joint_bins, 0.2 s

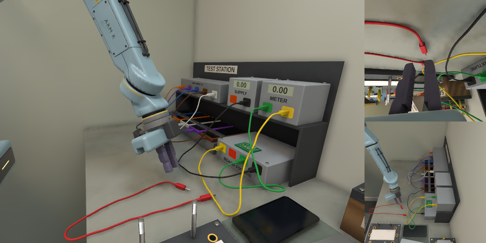R joints -17 44 -24 120 -40 8 93, 542 -73 57, 23 -35 -91, 83 56 0, 15. Torso joints 574. Base. Camera 380 -433 275, 44 85 -28, 89 -45 2

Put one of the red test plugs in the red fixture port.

128 132 128 126 129 126 129 52 128 128 128 128
